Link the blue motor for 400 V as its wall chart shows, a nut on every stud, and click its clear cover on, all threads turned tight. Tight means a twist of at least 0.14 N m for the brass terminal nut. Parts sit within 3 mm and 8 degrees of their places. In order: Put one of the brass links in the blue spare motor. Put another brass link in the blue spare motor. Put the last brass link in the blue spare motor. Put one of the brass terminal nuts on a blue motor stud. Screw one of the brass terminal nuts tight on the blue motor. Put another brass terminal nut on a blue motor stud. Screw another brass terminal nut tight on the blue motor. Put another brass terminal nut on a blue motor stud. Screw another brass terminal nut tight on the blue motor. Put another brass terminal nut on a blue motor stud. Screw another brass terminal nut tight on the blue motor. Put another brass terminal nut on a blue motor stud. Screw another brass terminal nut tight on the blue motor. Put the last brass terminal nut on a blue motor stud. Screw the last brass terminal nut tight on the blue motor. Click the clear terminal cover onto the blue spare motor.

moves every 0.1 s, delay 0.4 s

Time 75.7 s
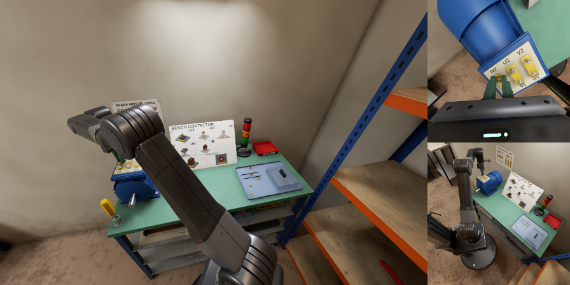C537 R387627383500600500586500449012e453546322

R501499499500556500500
R501499499500546500500
R501499498500534500500
R501499498500519500500
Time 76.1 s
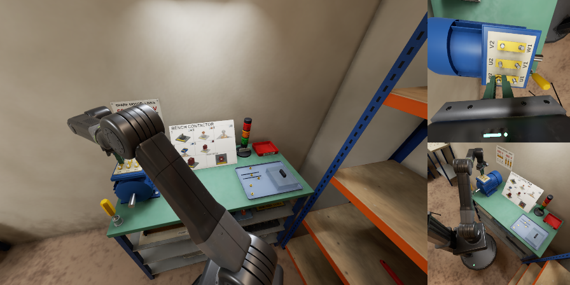C537 R387627383500600500519500402012e453545322

R501499498500508500500
hold
hold
R501499499500500500510
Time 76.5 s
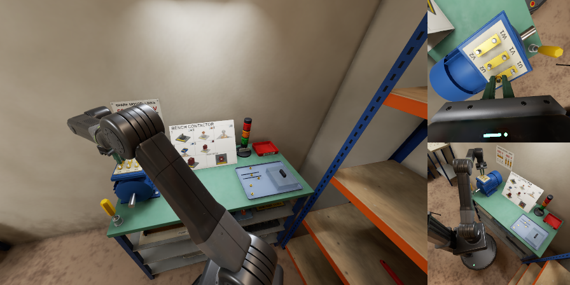C537 R387627383500600500469500405014e453545321

R501499499500500500507
hold
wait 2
R501499499
hold
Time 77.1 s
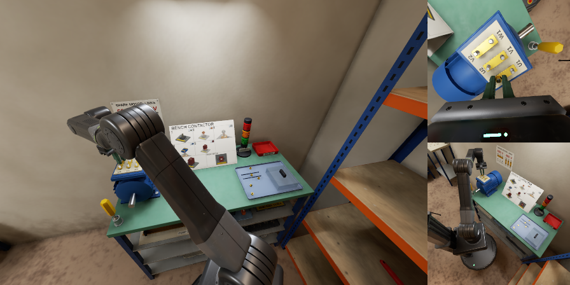C537 R387627383500600500467500406014e453545322

hold
hold
hold
hold
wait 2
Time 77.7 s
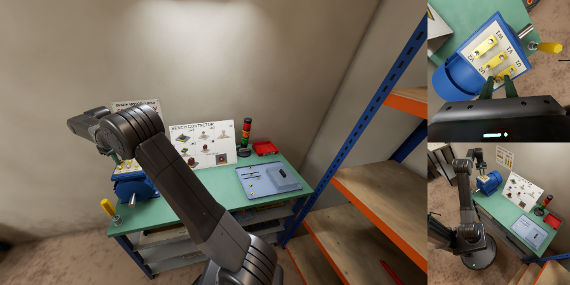C537 R387627383500600500467500406021e453545322

hold
R501500500
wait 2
R501499500
hold
R501497500
R504489499500499500500
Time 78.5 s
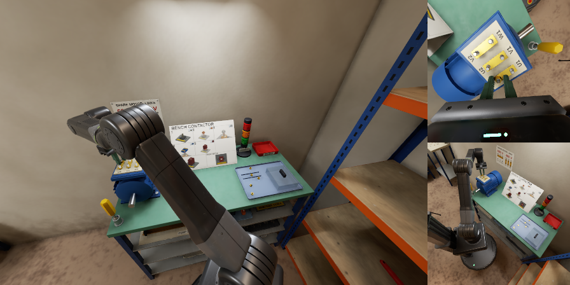C537 R387627383500600500467500406021e453545322

R510481499500497500500
R529483499500492500500
R549492498500488500500
R561499497500486500500
R563504498500484500500
R563507498499482500500
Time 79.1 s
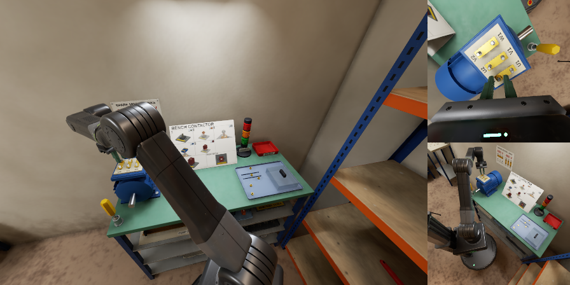C537 R388623383500600500469500405021e455543321

R563509498499482499500
R563510497500482499500
R563512497500481500500
R563512497500481500500
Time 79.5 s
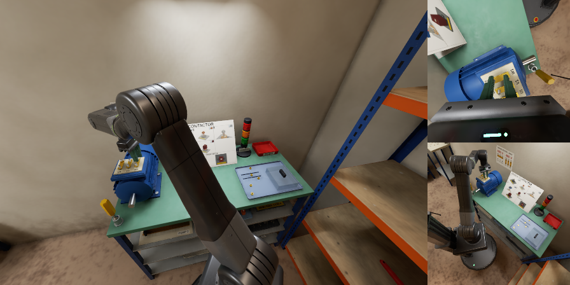C536 R414622382499600500492500400021e474529317

R562513498500481499500
R562514498500481499500
R562515498500482500500
R562515498501482500500
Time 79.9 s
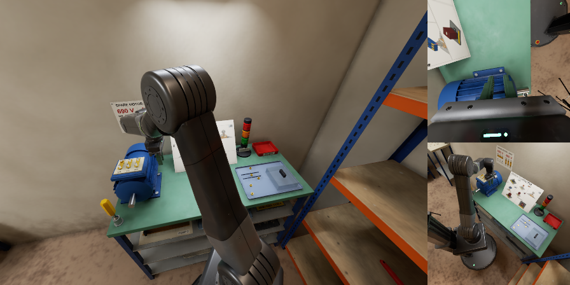C536 R438627382499600500517500401021e484523314

R561516497501482499500
R561518497500483499500
R560519498500484499500
R560519498500485500500
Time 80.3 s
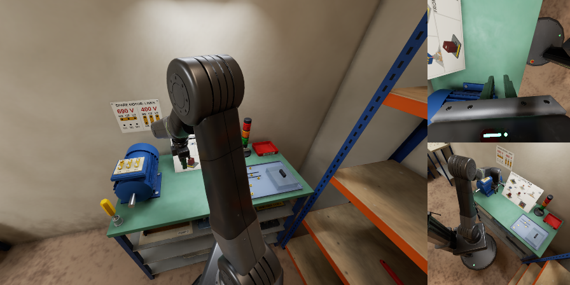C537 R464633381499600500543500410021e495519313

R560520497500486500500
R560522498500487499500
R559523498500488499500
R558525498500489499500
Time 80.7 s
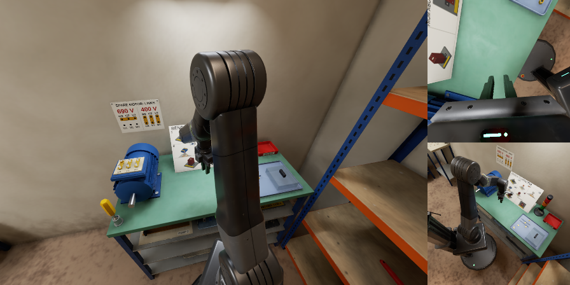C537 R493642380500600500566500425021e505518315

R558527498500490499500
R556531498500491499500
R553534498500491499500
R546537499500491499500
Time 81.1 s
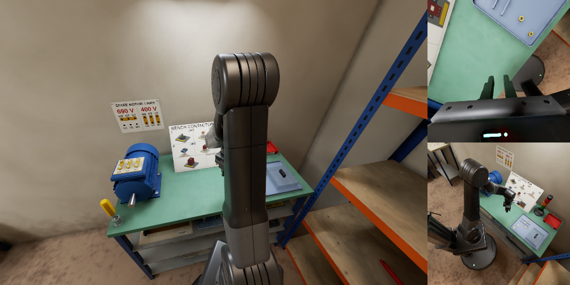C537 R519652379499600500579500439021e513521324

R537538499501492499500
R523533500501493500500
R511525499500494500500
R503513499
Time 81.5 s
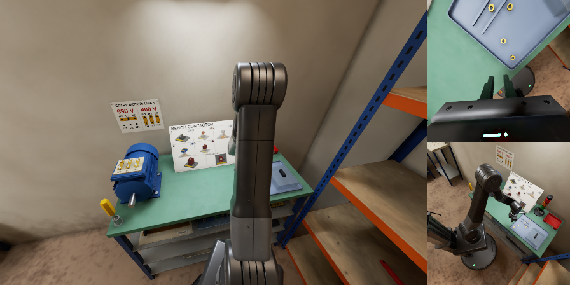C537 R539663378499600499586500449021e521526334

hold
hold
hold
hold
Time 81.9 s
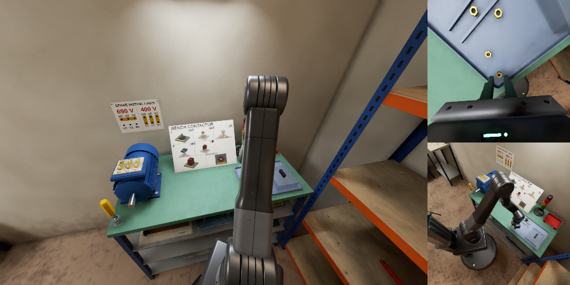C537 R550678378499600500591501459021e529535346

hold
hold
R499500499
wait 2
R500499499
hold
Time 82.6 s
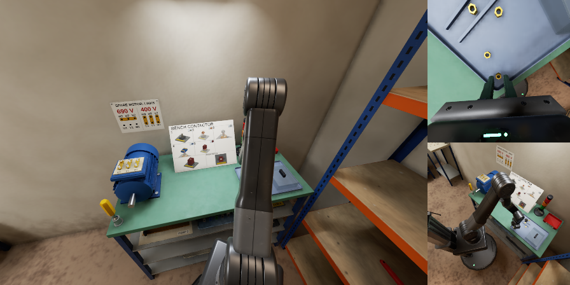C537 R550679378500600500591500459021e529535347

R500501499
R500506499
R500509499
R500509499
R500507499
R500504499
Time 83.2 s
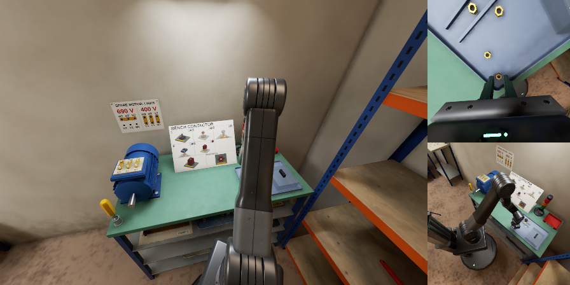C537 R550679378500600500591500459021e529536347

hold
hold
R500499499501500500479
hold
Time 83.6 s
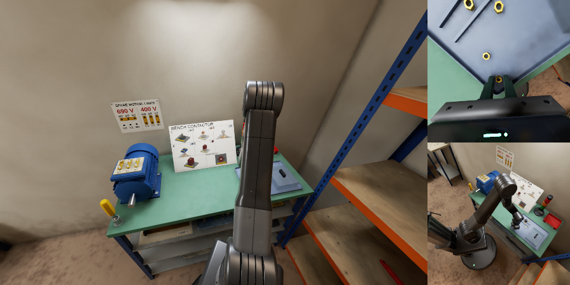C537 R550683378500600499591500459021e530539350

hold
hold
hold
hold
hold
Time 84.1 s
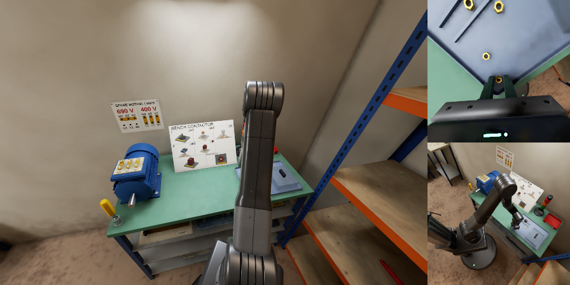C537 R550683378500600500591500459012e530538350

hold
R499488499
R498475499500499500500
R493460499500492500500
R485452500500482500500
R471452501500471500500
R457458501500462500500
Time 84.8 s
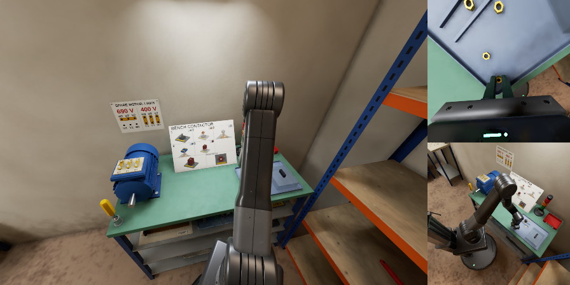C537 R550681378500600500591500459012e529537349

R448464502499455500500
R445468502500452500500
R445472502500451500500
R445474501500451500500
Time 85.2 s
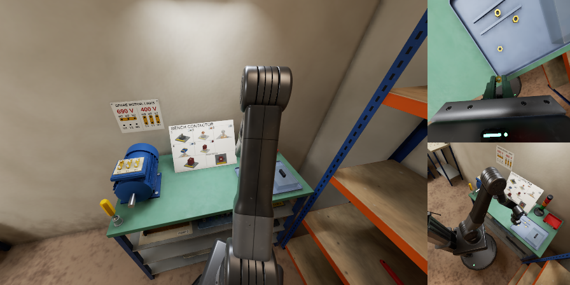C537 R543663379500600501599500483012e523526333

R445477502500451501500
R445478503499451501500
R445480503499450501500
R444481502500450501500
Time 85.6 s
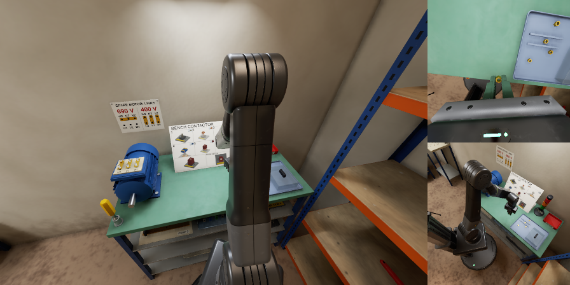C536 R518647380501600500581499558012e511518318

R444482502500451501500
R444482502500451501500
R443483502500450501500
R442483502500450501500
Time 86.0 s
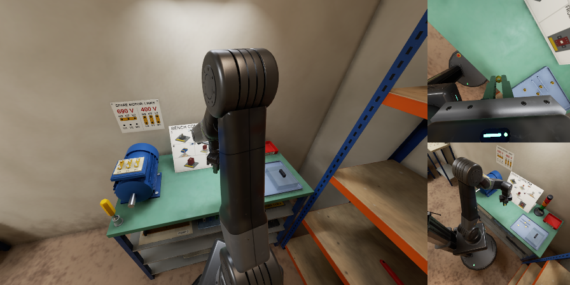C537 R494638381500600500521500598012e504517312

R441483503500451500500
R440484503500451500500
R439485502500452501500
R440486502500454501500
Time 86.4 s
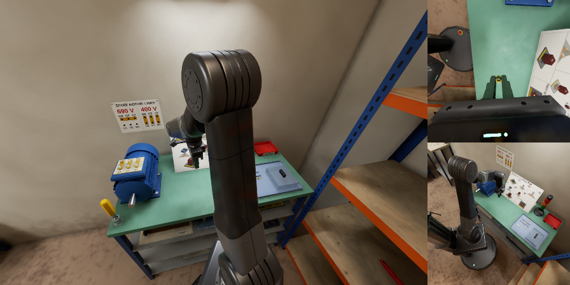C536 R470631382500600500449500586012e496519312

R440487502500455501500
R439488502500457501500
R438489502500459501500
R439491502500461501500
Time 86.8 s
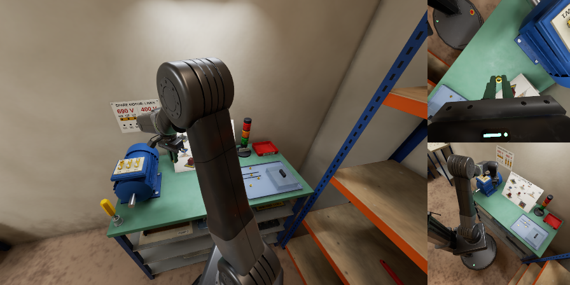C537 R443624383501600500405501531012e485523314

R442494502500465501500
R447498502500470500500
R461503501500478500500
R476507501500486501500
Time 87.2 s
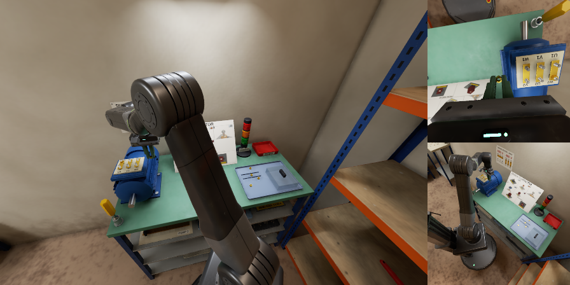C537 R417619384500600500405500469012e471530318

R491505500500494501500
hold
R501500500
hold
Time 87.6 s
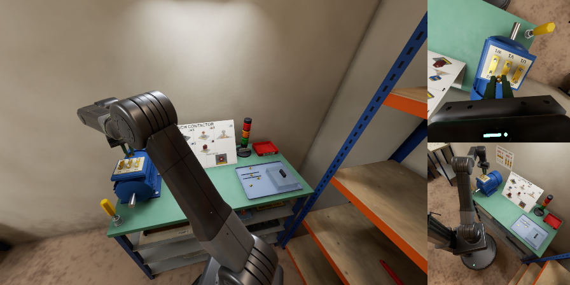C537 R397619385501600500424501435012e460539321

hold
R502505500
R502510500
R502513500
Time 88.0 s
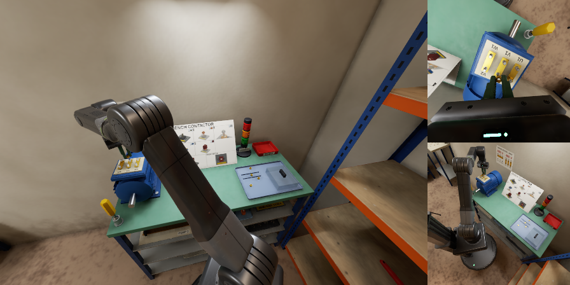C537 R395621385500600500426500432012e459540321

R501512500500504500500
R501507499500524500500
R501501500500546501500
R501501500500558500500
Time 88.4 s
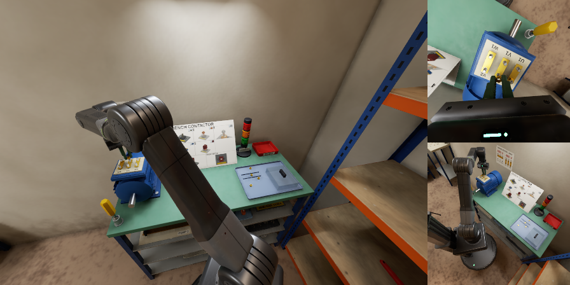C537 R395623385500600500426500432012e459541322

R501501500501561500500
R500501500501561500500
R500501499500560500500
R500501499500560500500
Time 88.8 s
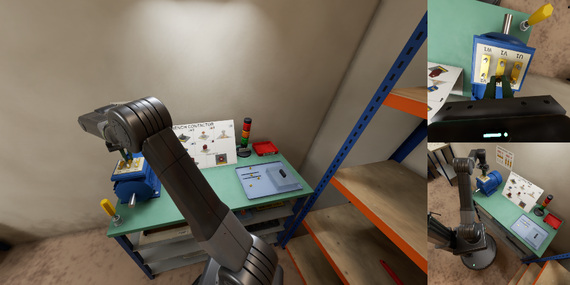C536 R395626385500600500404500471012e458541322

R501501500500561500500
R501501500500561500500
R501501500500561500500
R500501500500561500500
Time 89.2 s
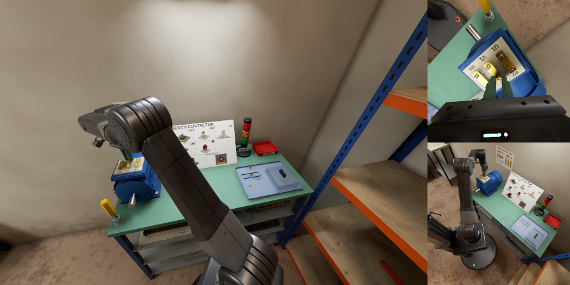C536 R395626385500600500417500556012e458541322

R500501500500560500500
R500501500500560500500
R500501500500561500500
R500501500500561500500
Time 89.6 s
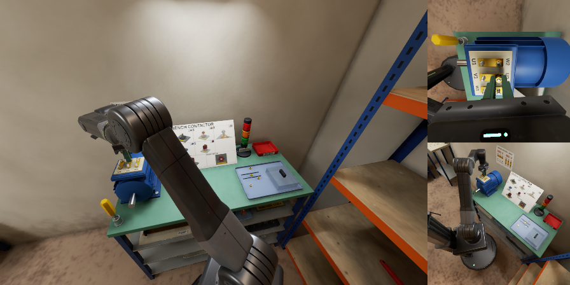C536 R395626385500600500492500600012e458541322

R500500500500561500500
R500500500500561500500
R500500500501560500500
R501500500501560500500
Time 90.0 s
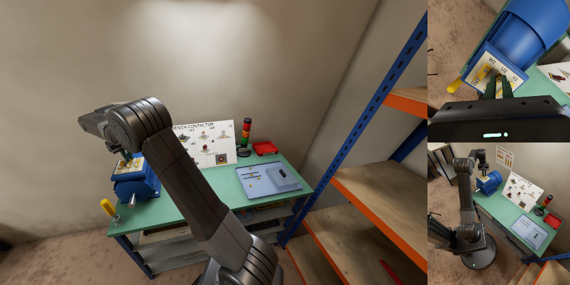C536 R395626385500600500572500569012e458541322

R501500500500561500500
R501500500500561500500
R500500500500561500500
R500500500500561500500
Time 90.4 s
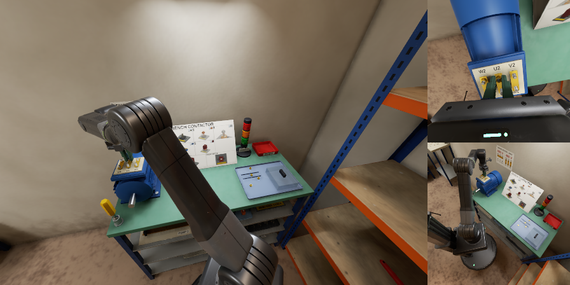C536 R395626385500600500599500488012e458541322

R500500500501560500500
R501500500501560500500
R501500500500556500500
R501500500500536500500
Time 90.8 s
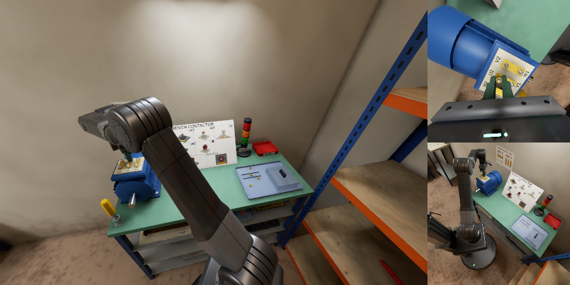C536 R395626385500600499562499421012e458541322

R501500500501514500500
hold
hold
R500500500500500500510
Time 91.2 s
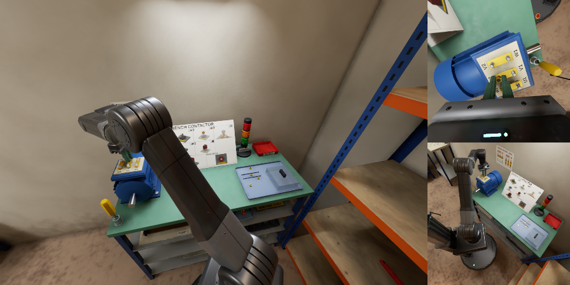C536 R395626385500600499474500404012e458541322

R501500500500500500509
hold
hold
R501499499500496500500
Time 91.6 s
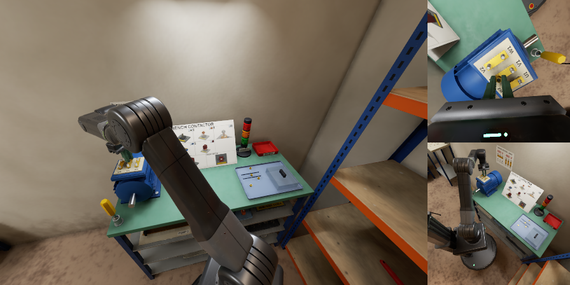C536 R395626385500600500468500405012e458541322

R500499499500476500500
R500499499500454501500
R501499499500443501500
R502499500500441500500
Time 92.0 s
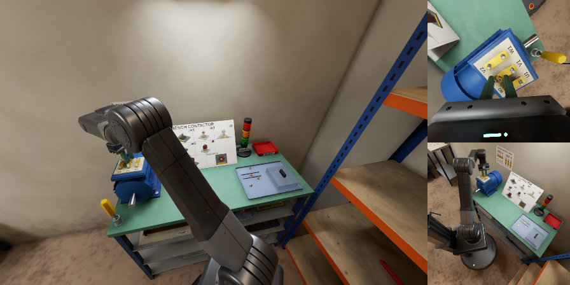C537 R395626385500600500470500404021e458541322

R501499500500441500500
R500500499500441500500
R501499499500441500500
R501499499500441500500
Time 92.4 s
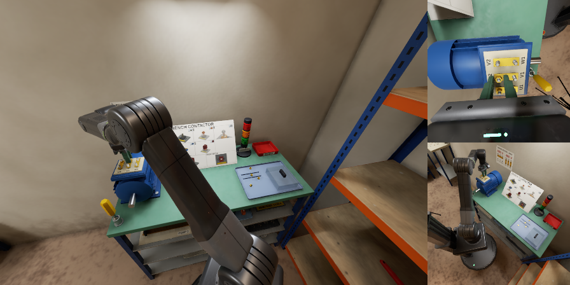C537 R395626385500600500534500406021e458541322

R501499500500442500500
R501500500500442500500
R501500500500441500500
R501499499500441500500
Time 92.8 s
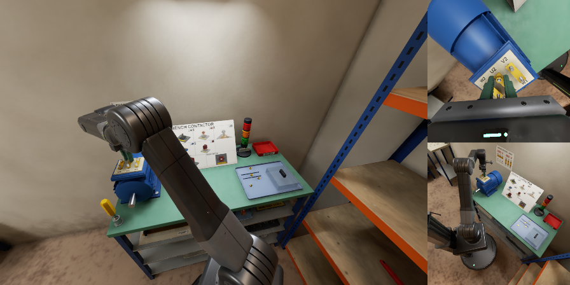C537 R395626385500600500597500477021e458541322

R501499499500441500500
R501499499500441500500
R501500500500441500500
R501499500500441500500
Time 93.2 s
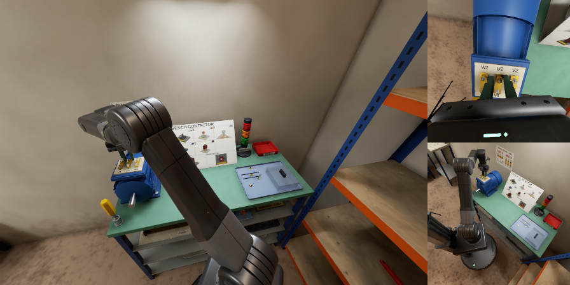C537 R395626385500600500581500559021e458541322

R501499500500441500500
R501499499500441500500
R501500499500441500500
R501500499500441500500
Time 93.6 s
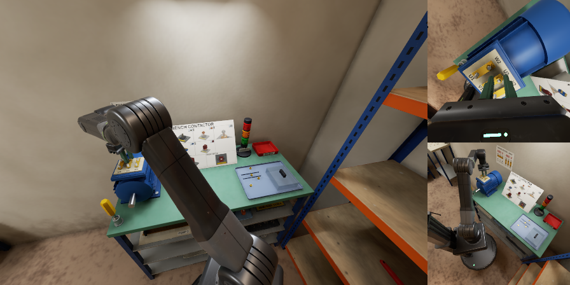C537 R395626385500600500517500599021e458541322

R501499500500441500500
R501499500500441500500
R501499500500442500500
R501500499500446500485
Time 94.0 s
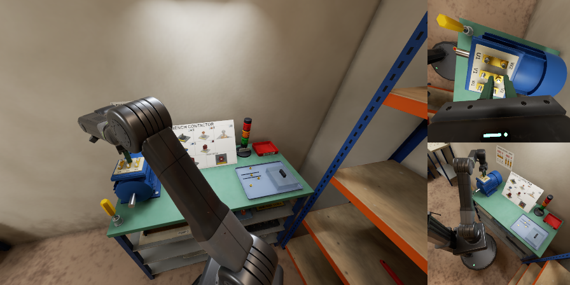C537 R395626385500600500427500569021e458541322

R501499499500465500500
hold
R501499500500498501500
hold
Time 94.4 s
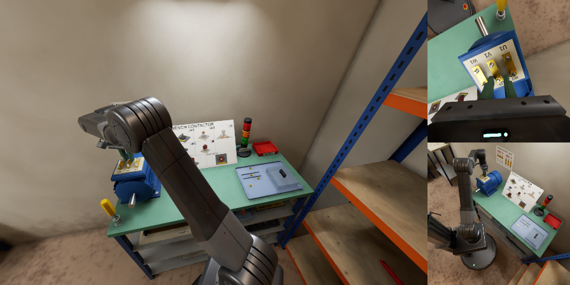C537 R395626385500600500400500501021e458541322

hold
R500499500500504500500
R500499500500524500500
R500499500500546501500
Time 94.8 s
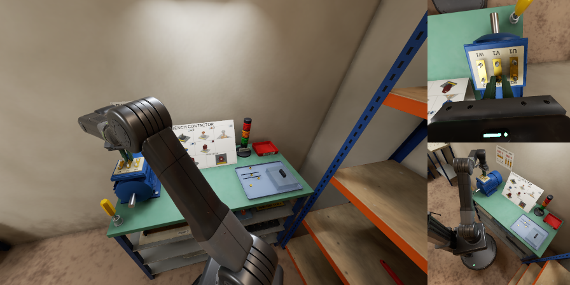C536 R395626385500600500402500480012e458541322

R500499500500558500500
R500499500500560500500
R500499500501560500500
R500499500501560500500
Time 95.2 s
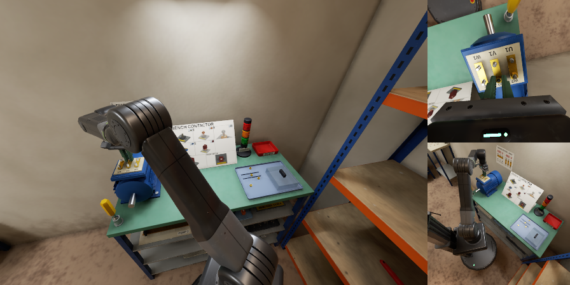C537 R395626385500600500400500503012e458541322

R500499500501560500500
R500499500500560501500
R500499500500559501500
R500499500501559500500
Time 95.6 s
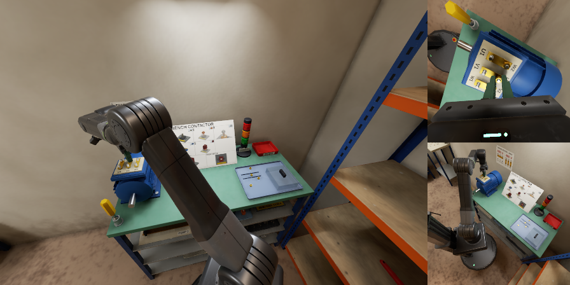C537 R395626385500600500438500578012e458541322

R500499500501560500500
R500499499500560500500
R500499500500560501500
R500499500500560500500
